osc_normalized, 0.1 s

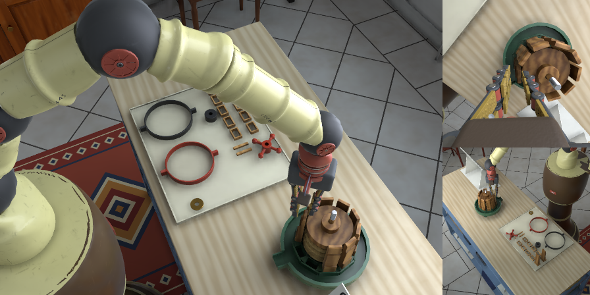R 569 -326 202, -1 0 -100, 57 -82 -1, 22. Base. Camera 126 -645 1163, 34 48 -81, 78 -62 -5

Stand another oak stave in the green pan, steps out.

[0.050, 0.131, 0.018, 0.002, 0.000, 0.049, 0.67, 0.000, 0.000, 0.000]
